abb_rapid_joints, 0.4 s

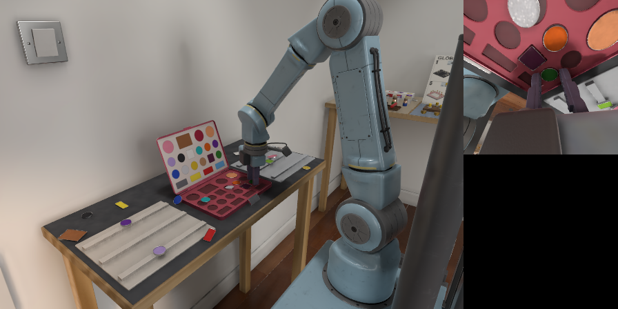R joints 13 10 6 132 -13 45 -77, 396 -43 21, 0 0 -100, 87 -50 0, 28. Torso joints 321. Camera -72 631 441, 59 -71 -38, -77 -63 -1
MoveAbsJ [12.8,9.9,6.1,131.7,-13.2,44.8,-77.5], vmax, fine, tool0;
g_MoveTo 27.9;
Set_torso [320.5];

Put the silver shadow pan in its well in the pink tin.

MoveAbsJ [12.8,9.5,6.1,131.7,-13.3,45.2,-77.6], vmax, fine, tool0;
g_MoveTo 40.1;
